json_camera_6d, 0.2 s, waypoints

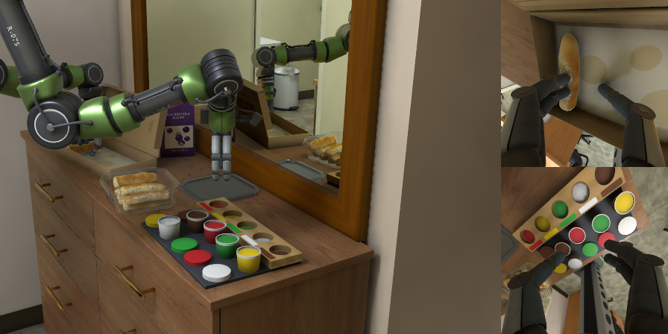R -63 2 1443, -2 94 34, 2 34 -94, 58, tips 0 -38 145, 12 37 146, -12 37 146. L -519 -66 2102, -29 75 59, 61 62 -50, 41, tips 0 29 145, 12 -29 146, -12 -29 146. Base. Camera 1588, 2 -94 -34
{"right": {"position": [-0.063, 0.002, 1.443], "rotation": [1.000, 0.009, 0.030, 0.025, 0.337, -0.941], "gripper": 0.058, "thumb": [0.000, -0.038, 0.145], "index": [0.012, 0.037, 0.146], "middle": [-0.012, 0.037, 0.146]}, "left": {"position": [-0.519, -0.066, 2.102], "rotation": [0.741, -0.216, 0.636, 0.607, 0.621, -0.496], "gripper": 0.041, "thumb": [0.000, 0.029, 0.145], "index": [0.012, -0.029, 0.146], "middle": [-0.012, -0.029, 0.146]}, "base": [0.000, 0.000, 0.000]}

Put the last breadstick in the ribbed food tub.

{"right": {"position": [-0.063, 0.001, 1.443], "rotation": [1.000, 0.009, 0.029, 0.025, 0.337, -0.941], "gripper": 0.058, "thumb": [0.000, -0.038, 0.145], "index": [0.012, 0.036, 0.147], "middle": [-0.012, 0.036, 0.147]}, "left": {"position": [-0.516, -0.064, 2.098], "rotation": [0.742, -0.213, 0.636, 0.590, 0.659, -0.467], "gripper": 0.030, "thumb": [0.000, 0.020, 0.143], "index": [0.012, -0.023, 0.145], "middle": [-0.012, -0.022, 0.145]}, "base": [0.000, 0.000, 0.001]}
